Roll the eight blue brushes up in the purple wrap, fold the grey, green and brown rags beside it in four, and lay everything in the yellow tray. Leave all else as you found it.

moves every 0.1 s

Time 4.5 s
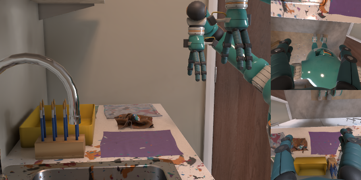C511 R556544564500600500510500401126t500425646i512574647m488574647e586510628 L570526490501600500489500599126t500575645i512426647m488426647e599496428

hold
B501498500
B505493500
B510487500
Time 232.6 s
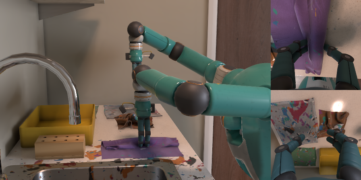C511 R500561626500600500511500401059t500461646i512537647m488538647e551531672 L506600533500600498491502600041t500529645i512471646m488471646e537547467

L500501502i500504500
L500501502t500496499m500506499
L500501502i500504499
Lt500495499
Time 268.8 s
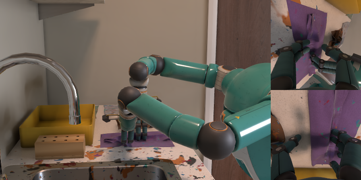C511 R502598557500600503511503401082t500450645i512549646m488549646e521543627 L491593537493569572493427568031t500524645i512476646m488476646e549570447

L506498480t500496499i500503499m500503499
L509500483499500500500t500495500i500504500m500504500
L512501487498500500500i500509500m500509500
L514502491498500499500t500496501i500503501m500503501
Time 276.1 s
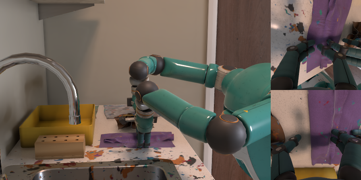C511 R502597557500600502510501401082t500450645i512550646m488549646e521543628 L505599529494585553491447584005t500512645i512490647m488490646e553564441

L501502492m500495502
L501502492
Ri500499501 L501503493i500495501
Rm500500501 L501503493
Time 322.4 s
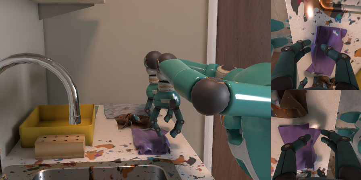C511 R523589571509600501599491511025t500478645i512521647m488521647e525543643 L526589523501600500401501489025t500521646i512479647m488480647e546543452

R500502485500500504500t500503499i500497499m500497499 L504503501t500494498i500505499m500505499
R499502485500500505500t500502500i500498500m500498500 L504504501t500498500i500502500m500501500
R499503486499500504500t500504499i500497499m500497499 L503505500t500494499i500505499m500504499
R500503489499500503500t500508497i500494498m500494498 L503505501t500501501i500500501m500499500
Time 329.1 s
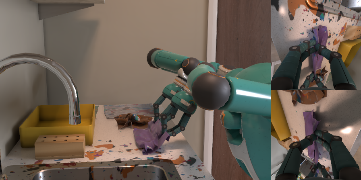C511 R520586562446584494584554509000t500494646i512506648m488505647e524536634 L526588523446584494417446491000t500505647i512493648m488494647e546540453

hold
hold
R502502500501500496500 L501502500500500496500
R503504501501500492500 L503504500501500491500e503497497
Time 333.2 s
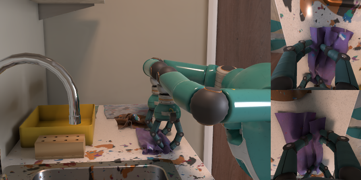C511 R521599562500600501599500511020t500481645i512518646m488518646e522547636 L527600523501600500401501489024t500522645i512483646m488480646e545549451

R497500499t500495500i500505500m500505500 L497500500t500506500i500494500m500496500
R497500500t500495500i500504500m500504500 L497500500i500494500m500496500
R497500500t500495500i500505500m500505500 L497501500t500500501m500497501
R497501500t500496500i500504500m500504500 L497502500t500501500i500495500m500496500
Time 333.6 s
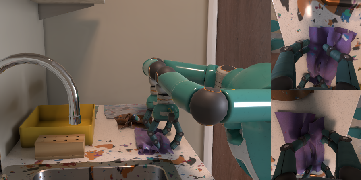C511 R520599562500600501599500511031t500475645i512524646m488523646e522547635 L525600523501600500401501489035t500528645i512476646m488475646e545549452

R497501500t500496500i500504500m500505500 L497503499t500502500i500496500
R497500499t500495500i500504500m500505500 L497503499t500505500i500495500m500494500
R497500499t500494500i500505500m500505500 L497503499t500505501i500495500m500495501
R497500500t500494500 L497503499t500505501i500495500m500495501
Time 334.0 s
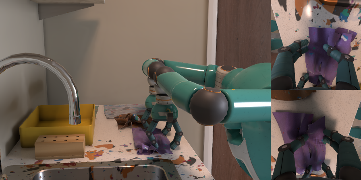C511 R519599562500600501599500511042t500470645i512529646m488529646e522547635 L524600523501600500401501489041t500529645i512471646m488471646e545549452

Rt500497500i500502500 Lt500505501
Lt500506501i500497501m500495502
Rt500500501
Rt500502500i500498500m500498500 Lt500506501
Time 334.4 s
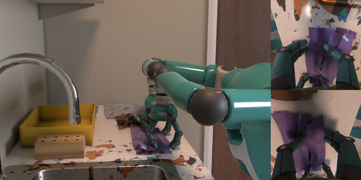C511 R518599562500600501599500511046t500467645i512530646m488531646e522547635 L524600523500600500401500489045t500531645i512468647m488470646e545549452

Rt500506499i500496499m500496499 Lm500495501
Rt500508498i500494499m500494499
Rt500505499 Lm500495501
Rt500502500m500497500 Lt500502500i500500501
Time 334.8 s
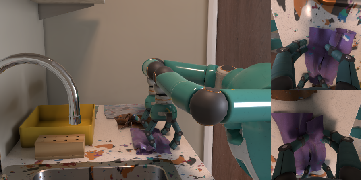C511 R518599562500600501599500511034t500474644i512525646m488526645e522547635 L524600523501600500401501489048t500534646i512468647m488470646e545549452

Rt500500501i500499501 Lt500498499i500502499m500501500
Rt500494501i500506501m500505501 Lt500494499i500505499m500504499
Rt500494501m500506501 Lt500491499i500507499m500506499
L500503500
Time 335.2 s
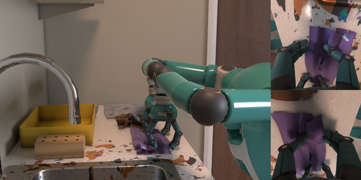C511 R518599562500600501599500511041t500470645i512529646m488528646e522547635 L524600523501600500401501489040t500529645i512472646m488473646e545549452

Lm500504500
Li500503500
hold
Lt500500501
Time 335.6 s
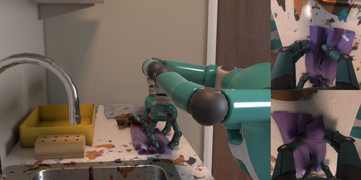C511 R518599562500600501599500511044t500469645i512530646m488530646e522547635 L524600523500600500401500489032t500525644i512475646m488477645e545549452

Lt500501501i500501501m500500501
hold
R500499499t500501500i500499500m500499500 L500501500
R500495499 L500497501t500503500i500498500m500497500
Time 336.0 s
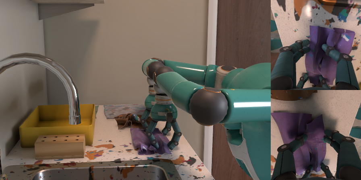C511 R518598561500600501599500511044t500469645i512530646m488530646e522547635 L524600523501600500401500489032t500526645i512476647m488477646e545549452

R500491499 L501493502500500501500t500504500i500496500m500495500
R501490499 L501490503t500504500i500495500m500494500
R501491499t500501500i500499500m500499500 L500491504i500497500m500497500
R498494498t500505499i500496499m500496499 L498494506i500499500
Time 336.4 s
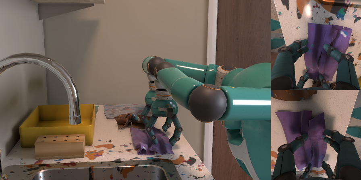C511 R519594561500600500599500511042t500470645i512529646m488529646e522545634 L524596524499600500401499489041t500530645i512471647m488472646e544547453

R495497496t500501500i500499500m500499500 L495497508
R494498495 L494499509
R494499495 L493499509
R495499496 L494499509
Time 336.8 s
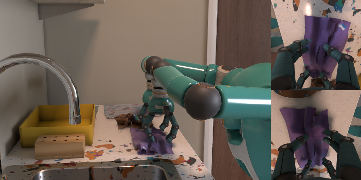C511 R516593559500600500599500511040t500471645i512528646m488528646e521545632 L521595528500600500401500489041t500530645i512471647m488472646e542547457

R496500497499500500500 L495500506
R498503498 L498503503
R499506500 L500506501
R500508500 L500508500
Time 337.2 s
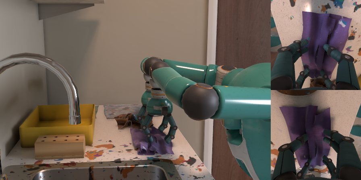C511 R515595558500600500599500511040t500471645i512528646m488528646e521546632 L520597529500600500401500489041t500530645i512471647m488472646e541548459

R500509500 L500508500
R500508500 L500508500
R500505500 L500507500
R500503500t500499500 Lt500500501
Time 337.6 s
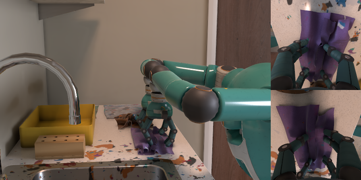C511 R515598558500600500599500511040t500471645i512528646m488528646e521548632 L520600529499600500401499489041t500530645i512472646m488472646e541550458

hold
hold
hold
hold
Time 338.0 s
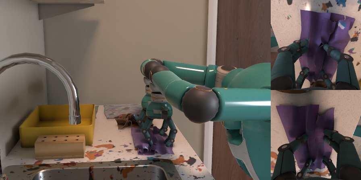C511 R515598558500600500599500511040t500470645i512528646m488528646e521548632 L520600529500600500401500489041t500530646i512472646m488472646e541550458

hold
hold
hold
R500501500 L500502500
R500502500t500499501 Li500500501
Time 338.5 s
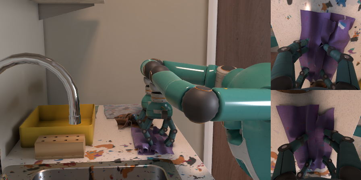C511 R515598558500600500599500511041t500470645i512528646m488528646e521548632 L520600529499600500401499489041t500529646i512472646m488472646e541550458

R500502500
R500502500
hold
Lt500500499
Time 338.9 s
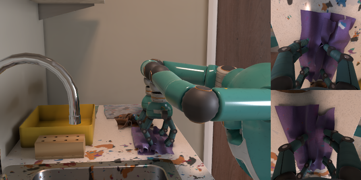C511 R515598558500600500599500511041t500470646i512528646m488528646e521548632 L520600529500600500401500489041t500530646i512472647m488472646e541550458

R499501500
Rt500501500 Li500499500
hold
hold
